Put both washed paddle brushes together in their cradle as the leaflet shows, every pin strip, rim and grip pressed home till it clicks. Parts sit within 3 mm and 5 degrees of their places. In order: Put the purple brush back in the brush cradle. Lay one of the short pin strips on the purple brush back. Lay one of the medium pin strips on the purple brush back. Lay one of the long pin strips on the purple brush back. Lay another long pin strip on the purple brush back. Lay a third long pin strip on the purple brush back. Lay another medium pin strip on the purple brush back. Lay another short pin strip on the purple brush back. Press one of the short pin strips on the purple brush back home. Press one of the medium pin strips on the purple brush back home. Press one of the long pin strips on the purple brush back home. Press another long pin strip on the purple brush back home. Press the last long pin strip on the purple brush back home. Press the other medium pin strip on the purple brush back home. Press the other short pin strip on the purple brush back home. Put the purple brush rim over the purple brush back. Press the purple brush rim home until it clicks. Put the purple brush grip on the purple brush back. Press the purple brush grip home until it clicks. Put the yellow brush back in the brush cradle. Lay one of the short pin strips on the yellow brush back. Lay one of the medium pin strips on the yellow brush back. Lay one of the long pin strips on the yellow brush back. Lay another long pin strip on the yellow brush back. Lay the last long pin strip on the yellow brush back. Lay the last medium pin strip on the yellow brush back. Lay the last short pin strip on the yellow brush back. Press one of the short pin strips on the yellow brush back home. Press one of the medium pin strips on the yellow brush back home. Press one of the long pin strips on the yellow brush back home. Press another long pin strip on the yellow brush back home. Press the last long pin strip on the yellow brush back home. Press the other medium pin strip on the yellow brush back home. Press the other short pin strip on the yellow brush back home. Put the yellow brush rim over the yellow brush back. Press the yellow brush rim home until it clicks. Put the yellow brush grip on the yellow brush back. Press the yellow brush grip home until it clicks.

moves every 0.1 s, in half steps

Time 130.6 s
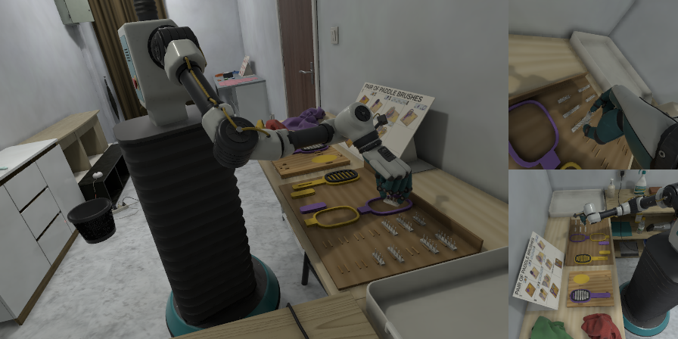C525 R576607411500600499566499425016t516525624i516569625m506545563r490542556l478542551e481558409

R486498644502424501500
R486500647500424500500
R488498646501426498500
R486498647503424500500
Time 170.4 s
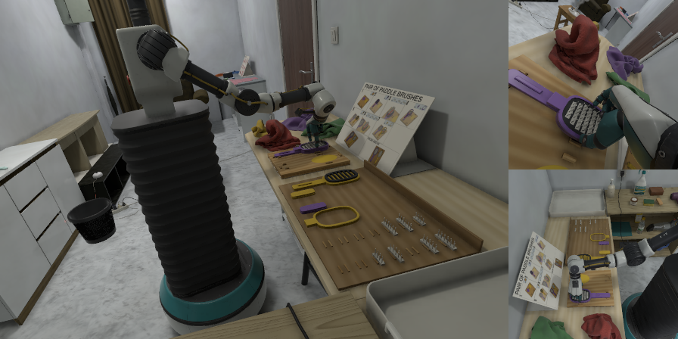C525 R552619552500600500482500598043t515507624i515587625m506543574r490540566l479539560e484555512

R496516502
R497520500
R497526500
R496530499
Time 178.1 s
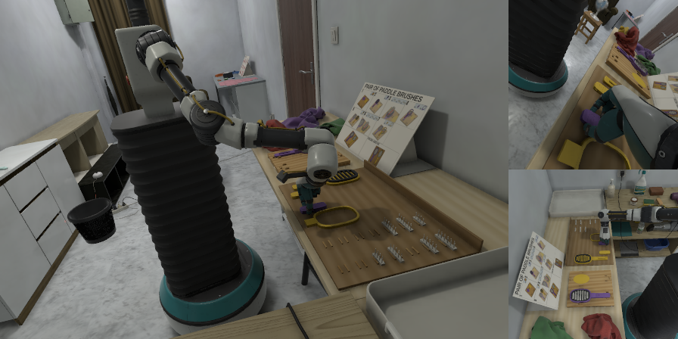C525 R525628436500600500481500598012t515528624i516567625m506543569r490540561l479539555e464551437

R496496502
R496484502m500500497r500501497l500501498
R498466503
R498440506m500500497l500501498
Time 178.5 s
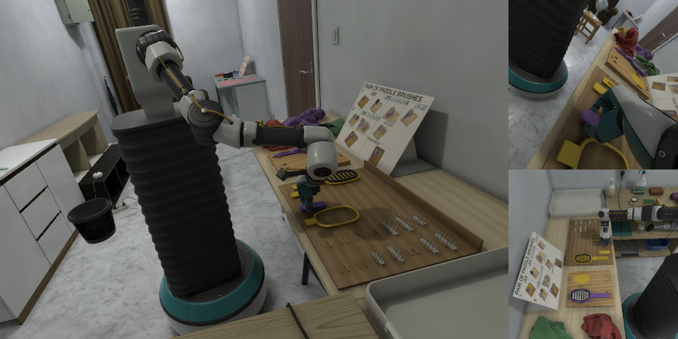C525 R525625436500600500481500598012t515528624i516567625m506543565r491541558l479540553e462549435

R497424515m500501498r499501499
R493420549
R489428588
R483450621m500501499r500501499l500501499
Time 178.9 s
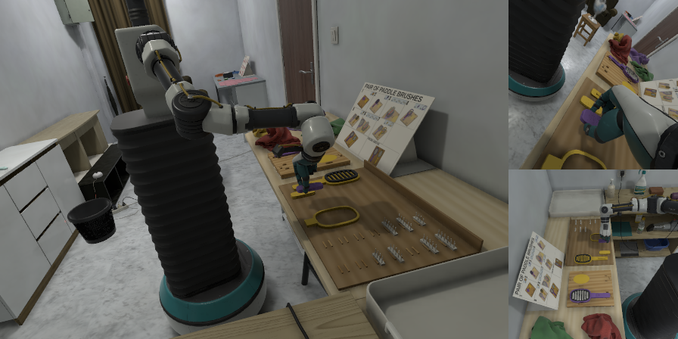C525 R524611445500600499481501598013t515528624i516567625m506544563r490541557l479541551e456539425

R483474635
R484492643502502501500
R486496644
R486496644
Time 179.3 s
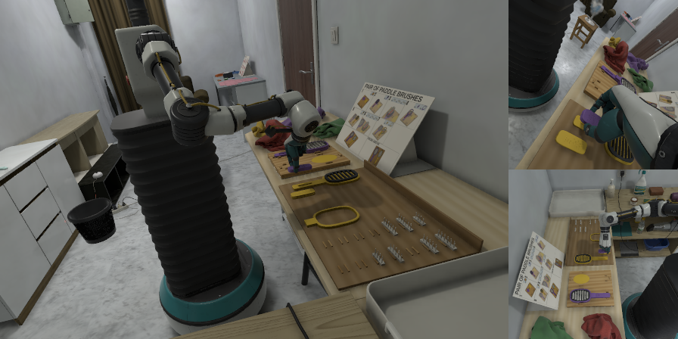C525 R521608470499600500481500598013t515528624i516567625m506545563r490542556l478542551e453548429

R484496643501502498500
R484498643
R484498641
R484498643
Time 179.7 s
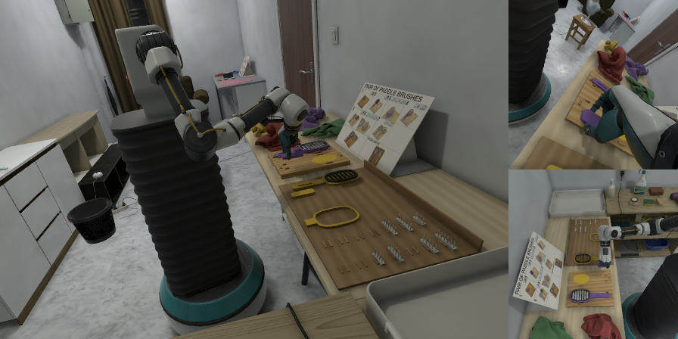C525 R518608499500600500483500598013t515528624i516567625m506545563r490542556l478542551e451569451

R484498643
R484500641500502500500
R484504633
R486514613
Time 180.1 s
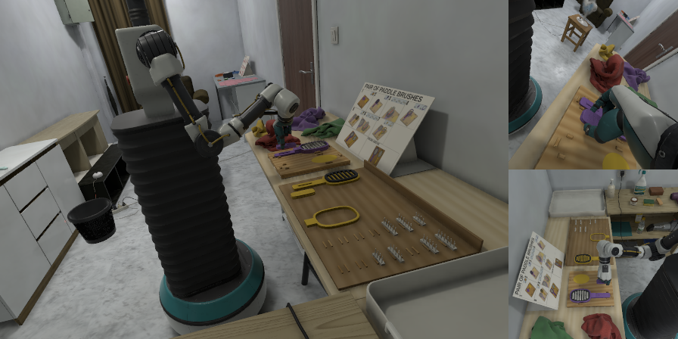C525 R514609531500600500484499599013t515528624i516567625m506545563r490542556l478542551e448581487

R490526586
R494534554
R495536531
R497528510
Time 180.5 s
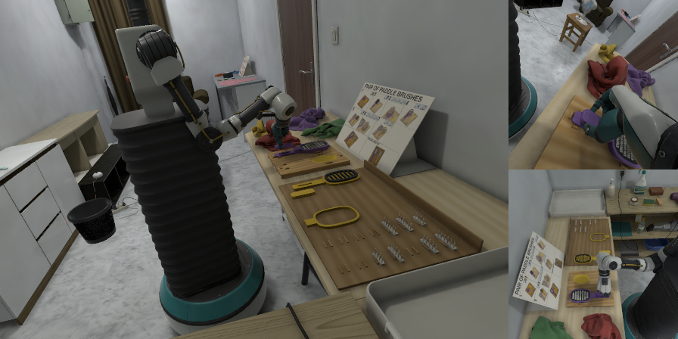C525 R513614543500600500483500599013t515528624i516567625m506545563r490542556l478542551e445581502

R497518505
R497506500
hold
hold
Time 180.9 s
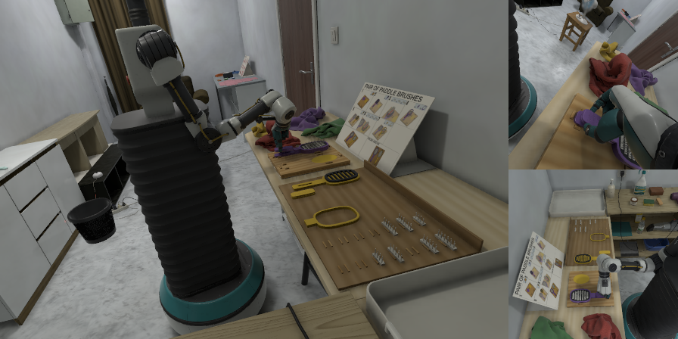C525 R512618544500600500483500599013t515528624i516567625m506545563r490542556l478542551e444581503

hold
hold
R499498502
hold
R499498502
R499498502
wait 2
R499502502500500497500
R497506500499498494500
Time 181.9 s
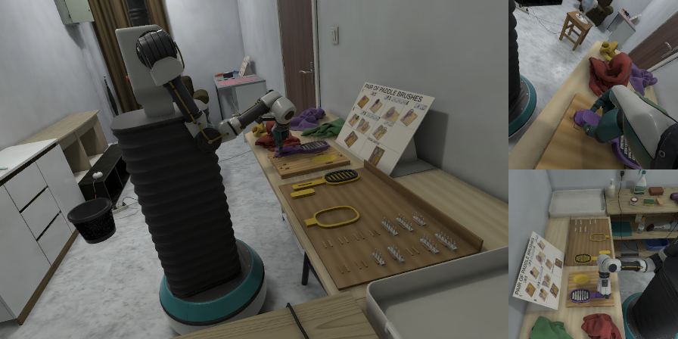C525 R513618544501600500483500599013t515528624i516567625m506545563r490542556l478542551e444581503

R497506500501498496500t502515496r500501500
hold
hold
hold
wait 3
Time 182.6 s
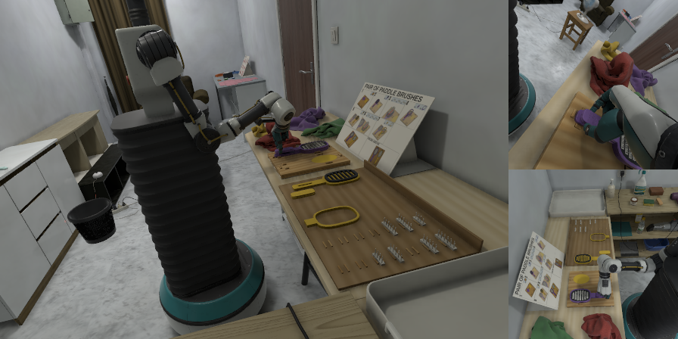C525 R513620544502600501483500598013t515528624i516567625m506545563r490543556l478542551e443582503

R497504500
R497508500500500497500
R497508500
hold
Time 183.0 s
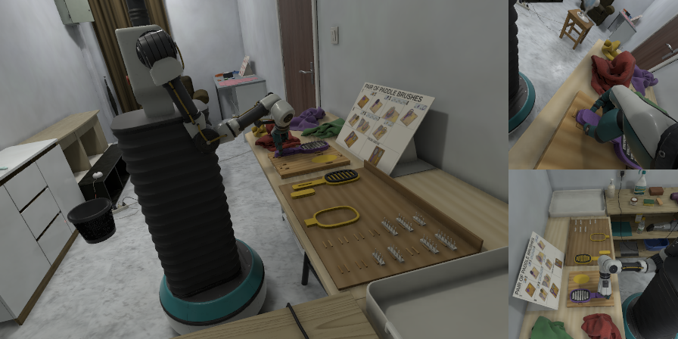C525 R512621544503600500482500598013t515528624i516567625m506545563r490543556l478542551e443582502

R499500502
hold
hold
hold
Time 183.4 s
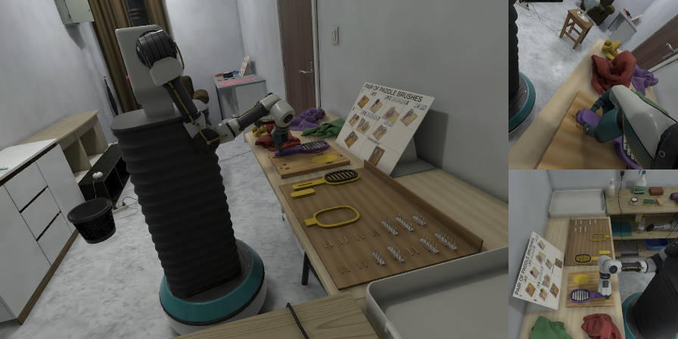C525 R512621544503600500483500598013t515528624i516567625m506545563r490543556l478542551e443582503

R499498502t501507498i500493498
R499500502t500501500i500499500
Rt500498500i500502500
Rt500496500i501504500
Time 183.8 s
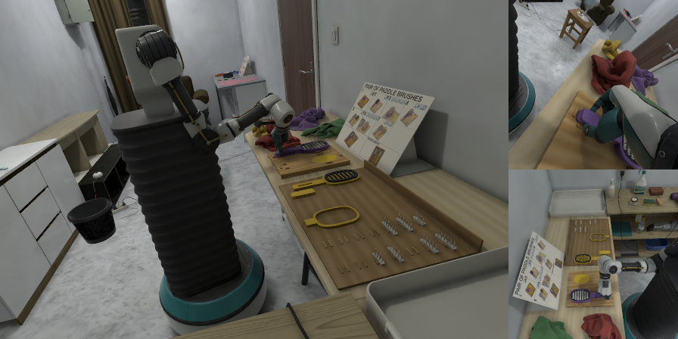C525 R512622544504600500483500598016t515525624i515569625m506545563r490543556l478542551e443582503

Rt500492500i500507500m500499503r500499502l500499501
Ri500507500m500499507r500498504l501498505
Ri500503500m500498507r500499503l500499504
Rt500499500i500501500m500499507r500499506l500499503
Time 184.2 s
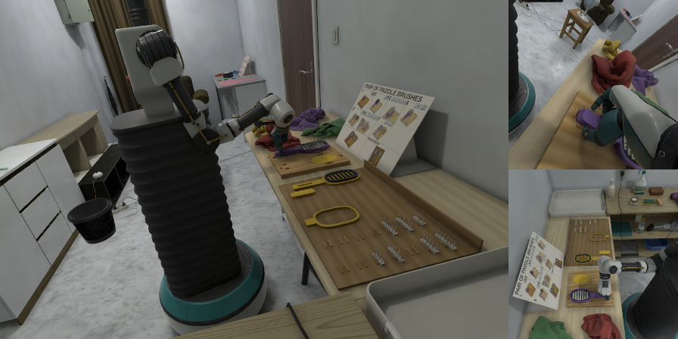C525 R513622544504600500483500598026t515519624i516575625m506543569r490541560l479540554e443582503

R497492500m500500505l500499504
R497482500r500499505l501499504
R499476502t500506500i500496500m500501502l501500504
R499480502t500505500r500500502
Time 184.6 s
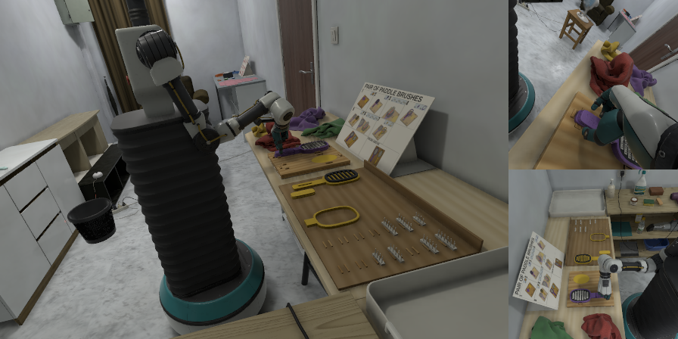C525 R512619544504600500483500598022t515521624i516573625m506544574r490540565l479539559e443582503

R500486503t500505500m500500501
R503490502t499504500i499496500
R506492502499498502500t499504500i499496500
R506494502t500504500i500496500
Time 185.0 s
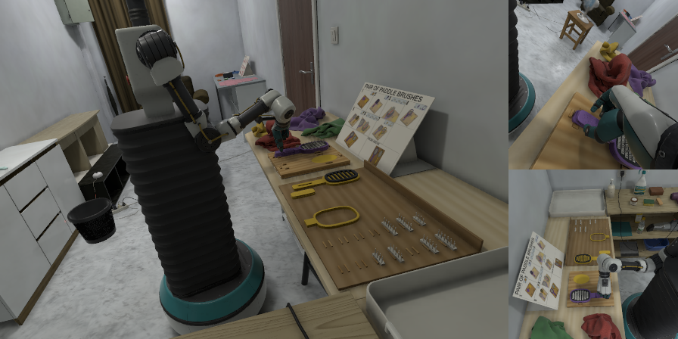C525 R513617544503600500482500598015t515526624i515569625m506543574r490541566l479539560e444581503

R508496503500500503500t500504500i500495500
R508498503500500503500t500504500
R508498503t500504500i500496500
R507496505t500504500i500495500
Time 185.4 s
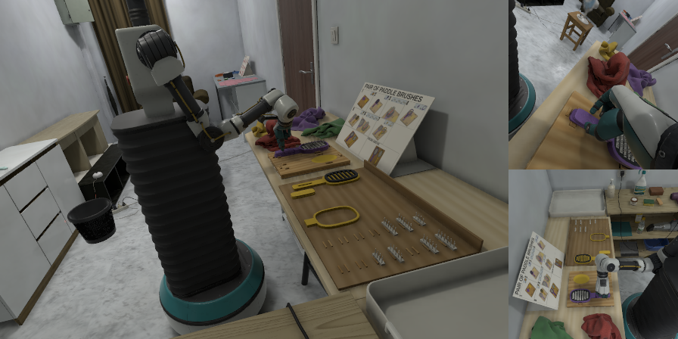C525 R515617544501600500482500598008t515531624i515565625m506543574r490541566l479539560e447581503

R508496503499500502500t500504500i500495500
R508498503t500504500i500495500
R508498503t500504500i501495500
R507500505500498500500t500505500i501495500
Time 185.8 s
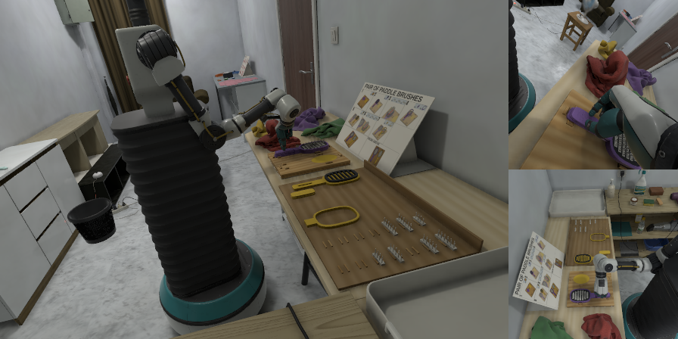C525 R517617545501600500482500598000t515536625i516558626m506543574r490541566l479539560e449580504

R505502503t500506498i501494498m500500499r500500499l500500499
R502508501500500500500t500500499i500499500m499500500r500499500l500499500
R500514500t500498500i500502500m500500501l500499500
R497518500m500500501l500500501
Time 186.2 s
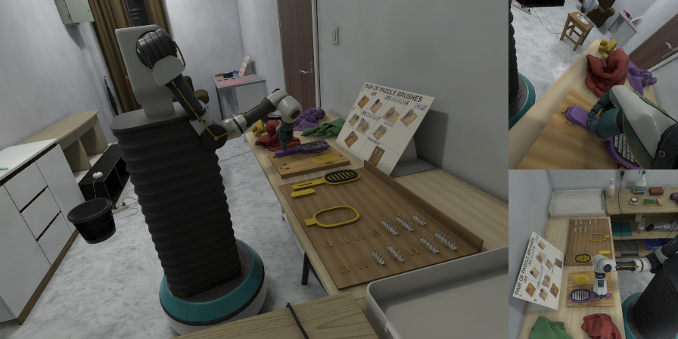C525 R518619545500600500481500598000t516539623i517554624m506543575r490540566l479538560e450580504

R497526500i499504501l500501500
R497530500499500502500t499500500i499500500m500500499r500501500
R497532500t500505498i500495498m500500497r500501498l500501498
R498534499t501511496i502489496r500500497l501500497
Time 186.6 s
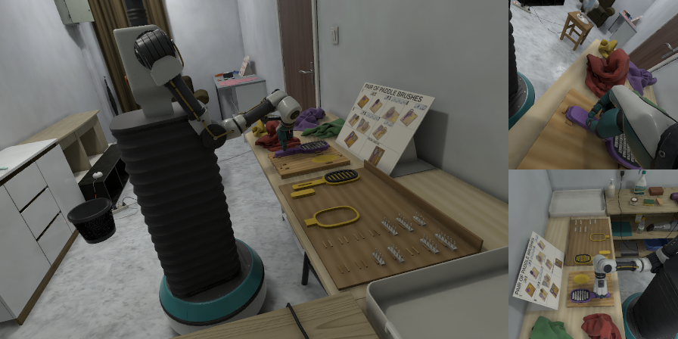C525 R518619545501600500481500598000t515539623i517553624m506544574r490540566l478539559e450579504

R498528499t501514495i502487495m500500497r500500497l501500497
R494514501t501517494i503485494m500500497r500500497
R494504501t501517493i503485493m500500497r500500497l500500498
R494492501t501516494i503487494m500500497r500500497l500500498
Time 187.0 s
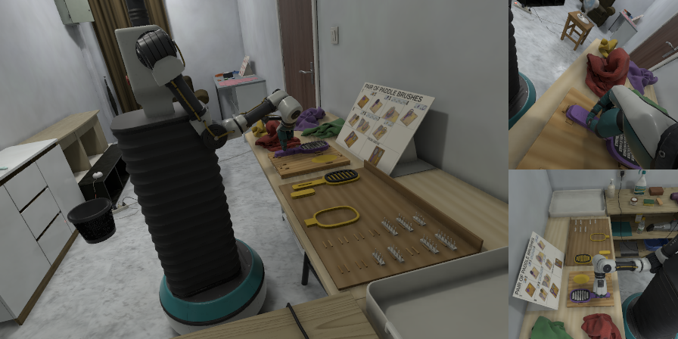C525 R518619545500600499481500598000t516541623i517550623m506544569r490540561l479540556e450579504

R496484502t501513496i502490496m500500497r500500497l500500498
R496476502t500509497i499492497m500500497r500500497l500501498
R497478500t498495502i494507502m500500506r500500505l500499504
R497488500m500500506l500499505
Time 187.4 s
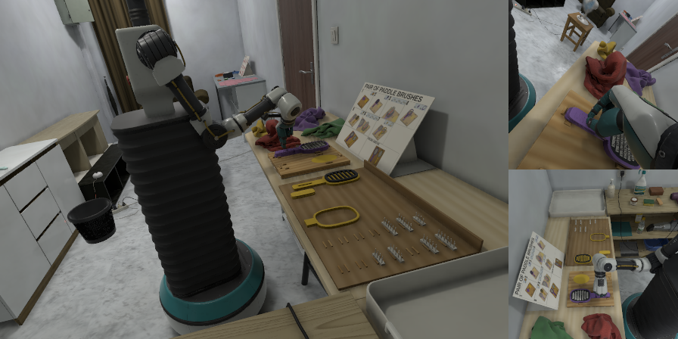C525 R518616545500600500481500598000t515541623i517552624m506543568r491540560l479540554e450579504

Ri499505501m500500503
Rm500500502
Rm500500502r499500502l500500501
R499494502
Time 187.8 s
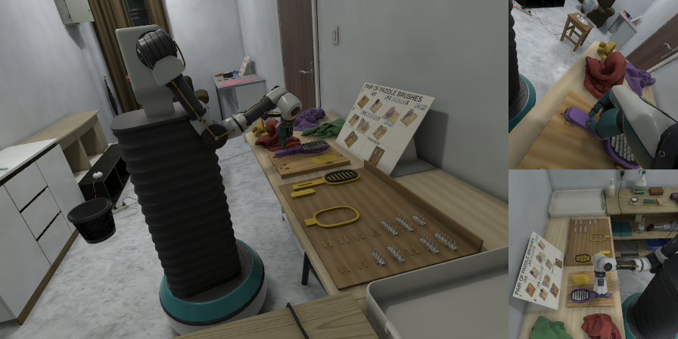C525 R518616545500600500481500598000t515537624i516557625m506543574r490540566l478539559e450579504

R499482502r500500501
R499470502
R497470500
R499478502
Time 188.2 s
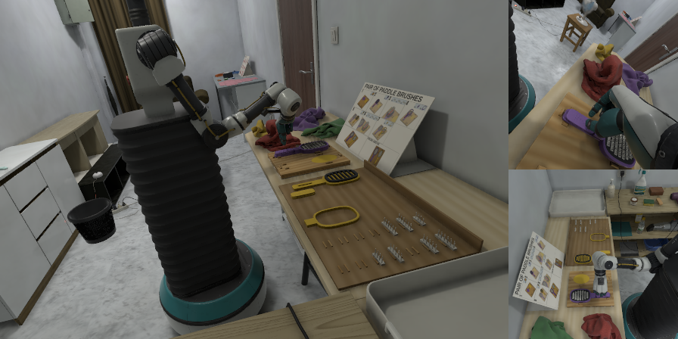C525 R518612545500600500481500598000t515537624i516557625m506544574r490540566l478539560e451579504

R499488502
R499494502
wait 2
Rt500498500i500502501m500500501
Rt500488502i499514503m499500511
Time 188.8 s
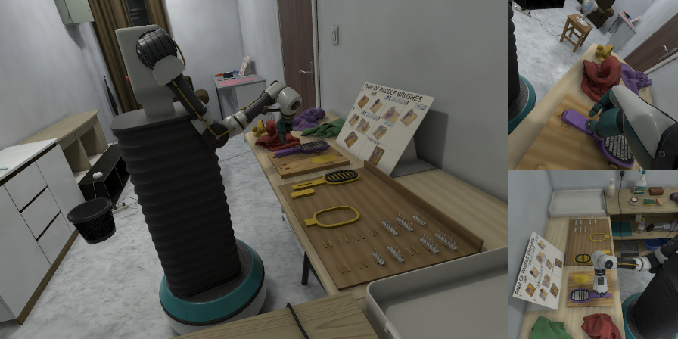C525 R518610545500600500481500598000t515537624i516558626m506543574r490540566l478539560e451579504

Rt500471503i501526503m498514535
Rt500461500i504534500m498544547
Rt501463496i507532497m499558537
Ri506523495m502542515
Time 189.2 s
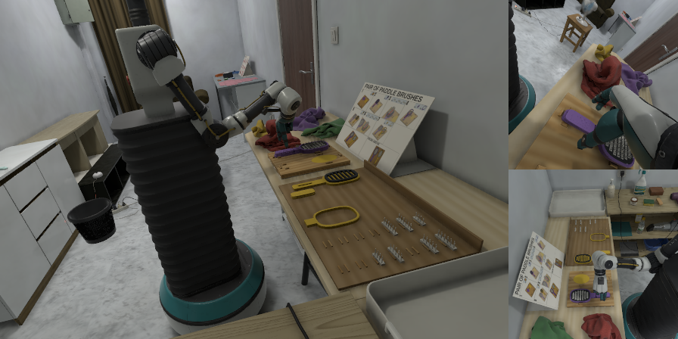C525 R518610545500600500481500598085t515494625i521598627m504591626r490540566l478539560e451579504

Rt500489497i505512497m502523501
Rm502510499
Ri501502500
hold
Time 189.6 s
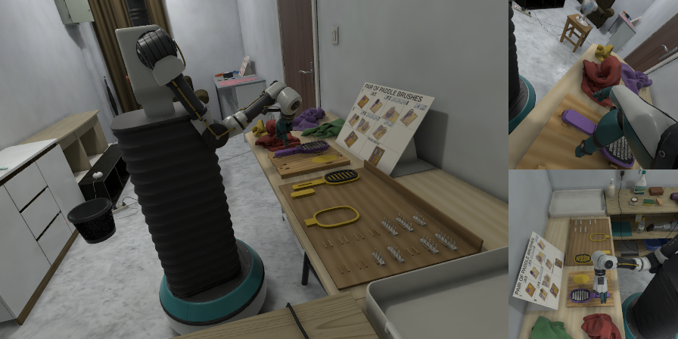C525 R518610545500600500481500598096t515488623i524606624m506606625r490540566l478539560e451579504

hold
hold
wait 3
R503490490t500514501i500491500m500490500
R506486475t500517501i500488500m500487500
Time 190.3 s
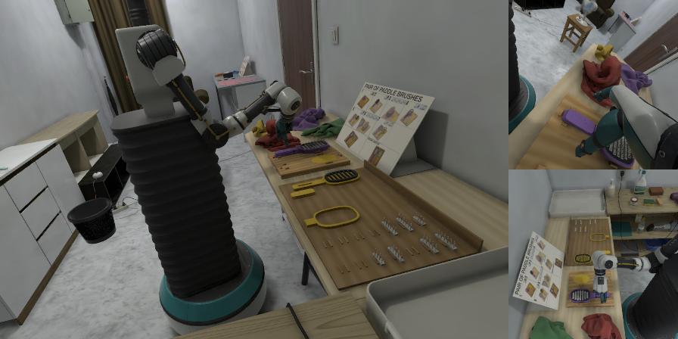C525 R518610544500600500481500598096t515491624i524602625m507604625r490540566l478539560e452579503

R515486452t500515501i500488500m500488500
R522490435t500513500i500489500m500488500
R531492412t500514500i500487500m500488500
R536494393t500506500i500488500m500488500
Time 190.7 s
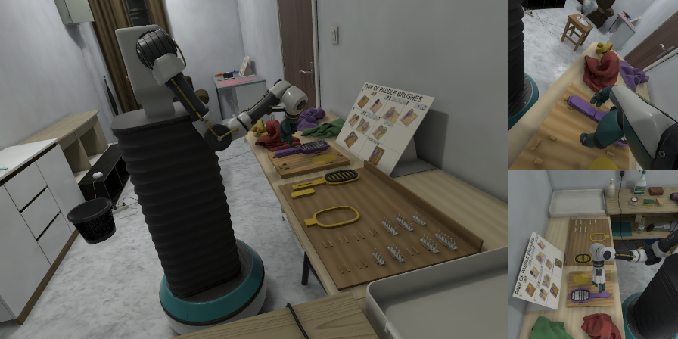C525 R522608534500600500481500598064t515509624i524587625m506589625r490540566l478539560e457578489

R540496381t500504500i500495500m500490500
R542496378t500503500i500496500m500495500
R543496374t500503500i500497500m500497500
R544498372t500501500i500498500
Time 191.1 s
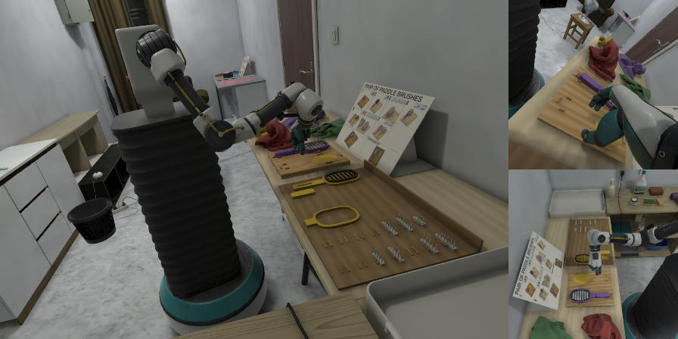C525 R532608506500600500481500598046t515516624i524577625m506577625r490540566l478539560e464570466

R543504376t501510499i500494500m500494499r500500498l501501498
R540512384t500504500i500498500m500498500r500500499l501500500
R531526407t500499500i500501500m500501500r500500501
R522536430i500503500r500500501l500500501
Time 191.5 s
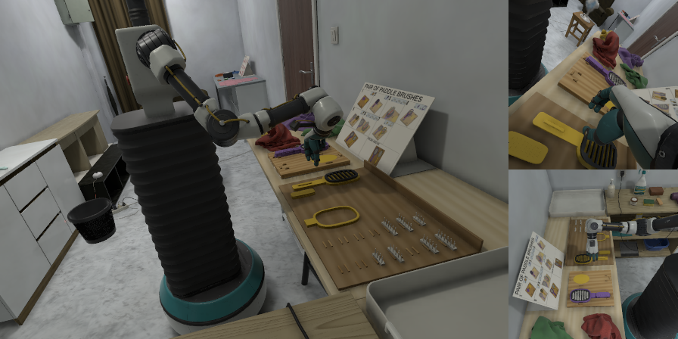C525 R540610484500600500481500598037t515522624i524574625m506574625r490540565l479539559e470561455

R511542461
R504540483
R500528497
R497516500
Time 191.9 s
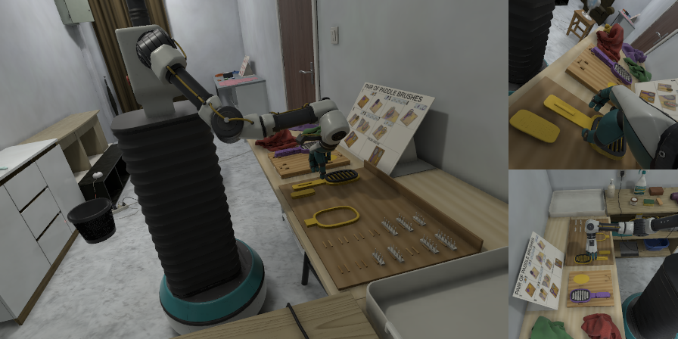C525 R543620476500600500481500598044t515517624i524576625m506577625r490540566l479539559e473560458

hold
hold
hold
hold
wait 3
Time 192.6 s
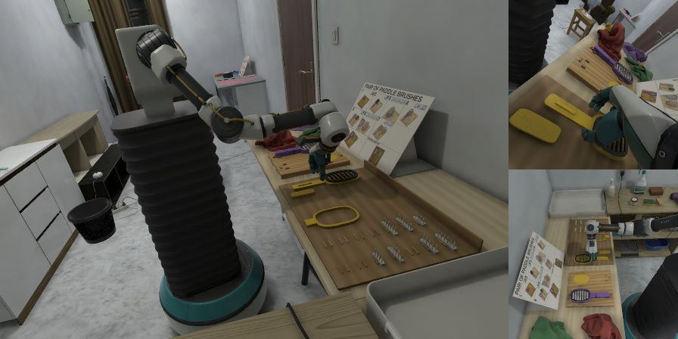C525 R543621476500600500481500598044t515517624i524576625m506577625r490540566l479539559e473560458

R498506503
R499514504
R499518504
R500518503
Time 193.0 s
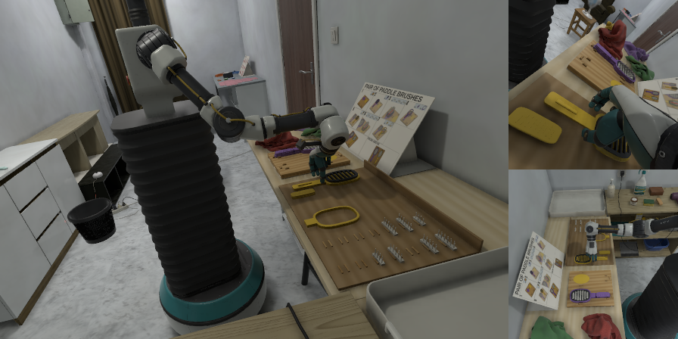C525 R543624477500600500481500598044t515517624i524576625m506577625r490540566l479539559e474561460

R498520503
R498518503
R499510502
R497504500
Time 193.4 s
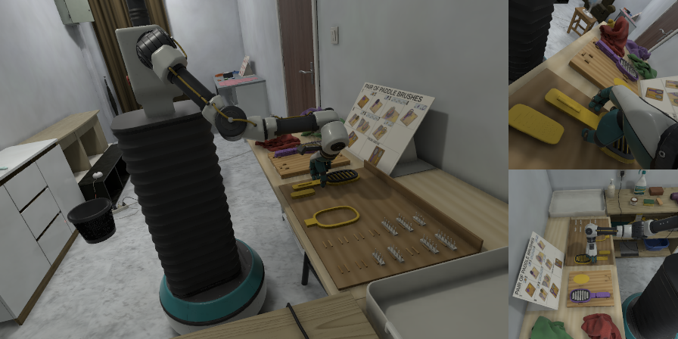C525 R543628477500600500481500598044t515517624i524576625m506577625r490540566l479539559e475561463

R497500500
Rt500506500i500495500m500495500
hold
hold
Rt500505500i500495500m500496500
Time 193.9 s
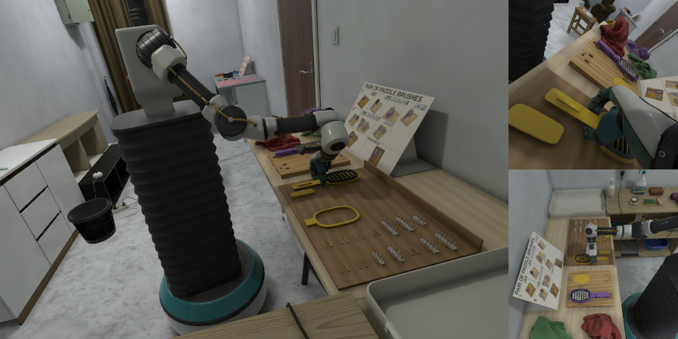C525 R543628477500600500481500598037t515521625i524572625m506572625r490540566l479539559e475561463

Rt500505500i500495500m500496500
Rt500505500i500495500m500496500
Rt500505500i500495500m500496500
Rt500506500i500495500m500496500
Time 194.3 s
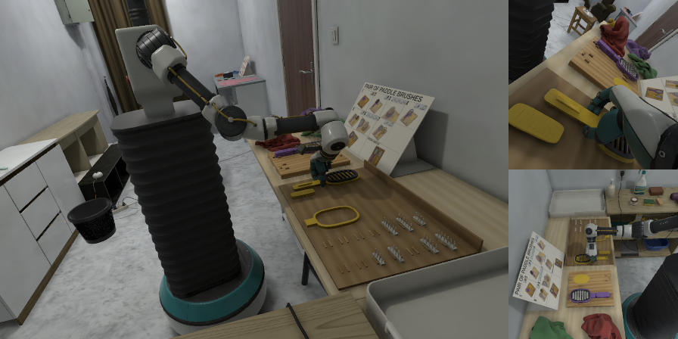C525 R543628477500600500481500598030t515523625i524568625m506568625r490540566l479539559e475561463

Rt500507499i500494500m500495500
Rt500506499i500498500m500499500
Rt501515496i499495498m500496498r500501498l500500498
Rt502523493i498491497m499492496r500500497
Rt502526492i498489496m499490496l501500497
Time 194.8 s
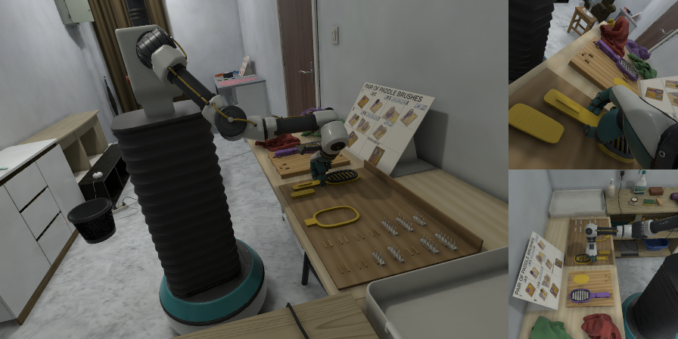C525 R543628477500600500481500598026t515525625i524565626m507566625r490540565l479539558e475561463

Ri498488496m499489496r500500497
Rr500500497l501501498
Rr500500497l500500498
hold
Rr500500497l500500498
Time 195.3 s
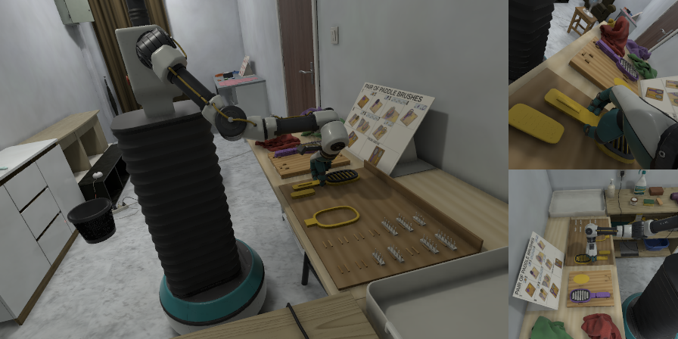C525 R543628477500600500481500598024t515526624i523565625m506565625r491540560l479539555e475561463

R496492502
R496480502r500501497l500501498
R498458503
R497436505
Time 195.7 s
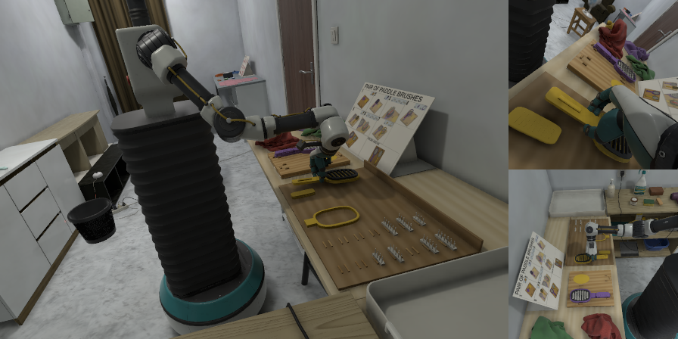C525 R543623477500600500481500598024t515526624i523565625m506566625r491541557l479540552e474561461

R494424523501500498500r499501499l500501499
R489422554
R485436587500500497500
R482458612501500496500r500502499l500501499
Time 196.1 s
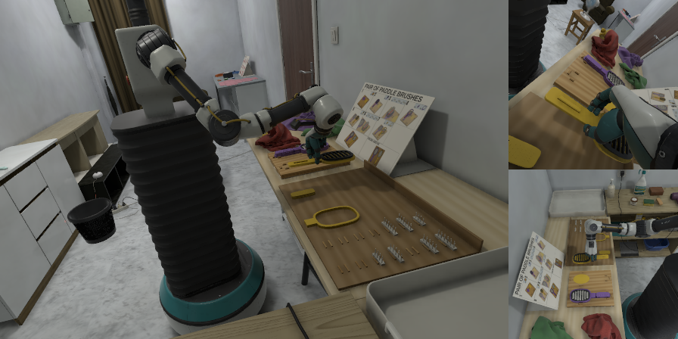C525 R541609490502600500481501598024t515526624i523565625m506565625r490542557l478541552e470562458

R479482623501500496500
R481500621501500496500
R483514611502500497500
R486526586502500497500
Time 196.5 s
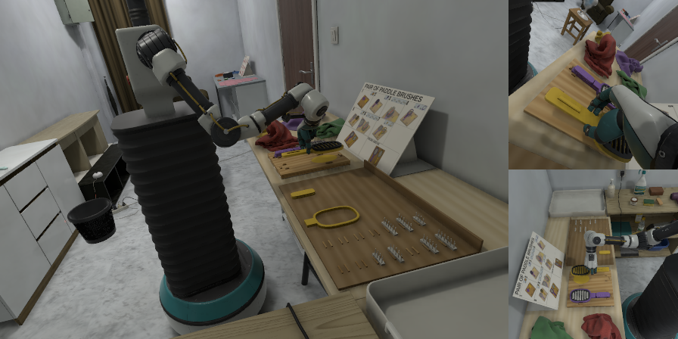C525 R538610513504600501481500598024t515526624i523565625m506566625r490543556l478542551e467570473

R491536557
R494540530
R496532512500500497500
R498520503
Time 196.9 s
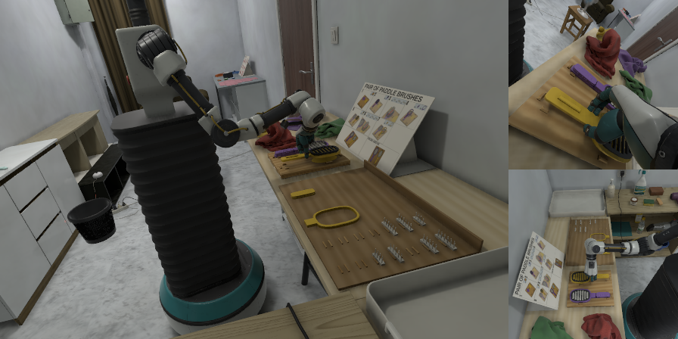C525 R537618519505600501481500598024t515526624i523565625m506566625r490543556l478542551e465573481

R496508502
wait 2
R499496502
hold
R498498499
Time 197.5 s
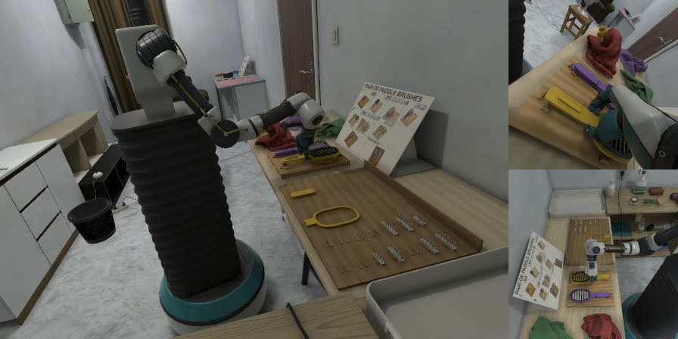C525 R537619519506600501481500598024t515526624i523565625m506566625r490543556l478542551e464574482

R497504498501500498500
R497512498
hold
R497502500
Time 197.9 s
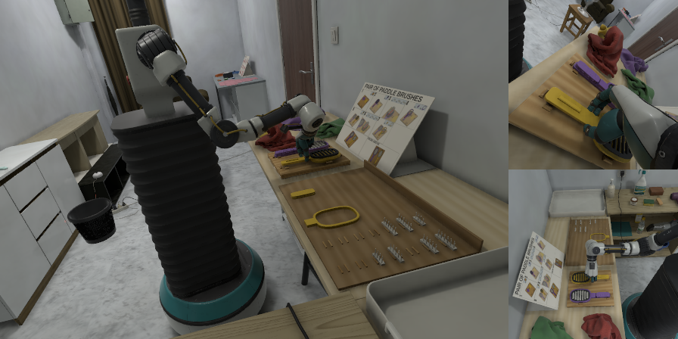C525 R537621519506600501481500598024t515526624i523565625m506566625r490543556l478542551e464574481

R497498500500500497500
hold
hold
hold
hold
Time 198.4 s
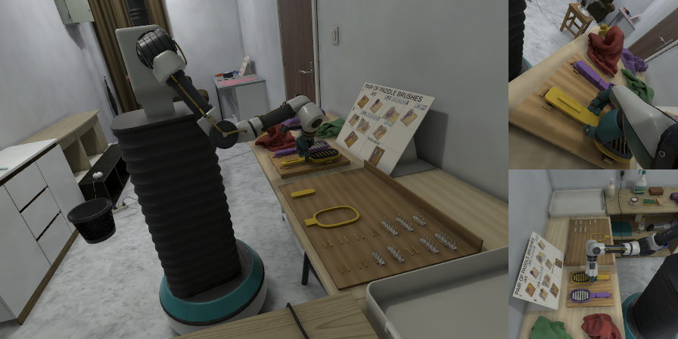C525 R537622518507600501481500598024t515526624i523565625m506566625r490543556l478542551e463574481

R499500502
R497504500t501524493i499488497m500489495
R497508500
R497510500
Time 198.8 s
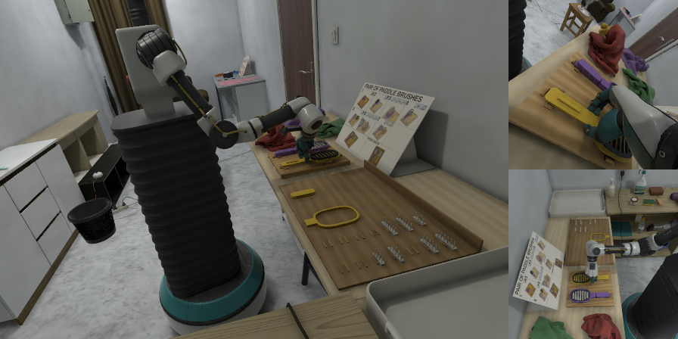C525 R537623518507600501481500598024t514526625i523565626m506566625r490543556l478542551e463574482

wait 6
R498498499
hold
hold
R499500502t501512497i499494498m500494498
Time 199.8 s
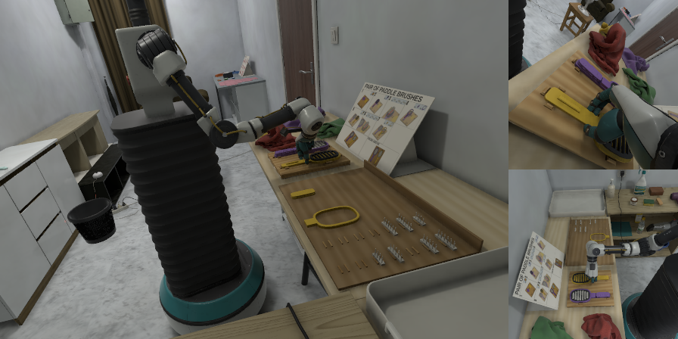C525 R537624518507600501481500598024t515526625i523565626m506566625r490543556l478542551e463574482

Rt499500500i500499500m500499500
Rt500498500i500502500m500502500
Rt500496500i500505500m500504500
Rt500492500i500512500m500510500r500499502l500499501
